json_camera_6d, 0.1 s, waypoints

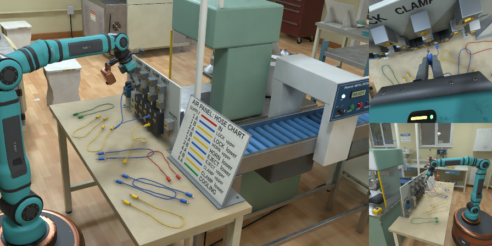R -235 -200 1966, 31 75 58, 47 42 -78, 12. Camera 984, 5 -90 -44
{"arm": {"position": [-0.235, -0.200, 1.966], "rotation": [0.827, -0.517, 0.219, 0.466, 0.415, -0.781], "gripper": 0.012}}

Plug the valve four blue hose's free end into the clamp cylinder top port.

{"arm": {"position": [-0.224, -0.198, 1.974], "rotation": [0.816, -0.530, 0.231, 0.485, 0.410, -0.772], "gripper": 0.000}}
